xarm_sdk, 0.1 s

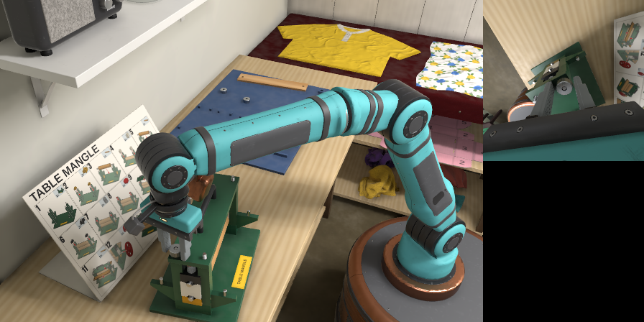R 632 626 202, 0 -2 -100, 99 -16 0, 36. Base. Camera 299 1205 934, 25 -75 -61, -94 -33 1
arm.set_servo_cartesian([631.6, 626.3, 202.2, -179.9, 1.1, 80.6])
arm.set_gripper_position(275)
base.move(0.0, 0.0, 0.0)

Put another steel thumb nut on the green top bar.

arm.set_servo_cartesian([632.4, 625.2, 222.4, -179.6, 0.7, 81.1])
base.move(0.0, -0.1, 0.0)
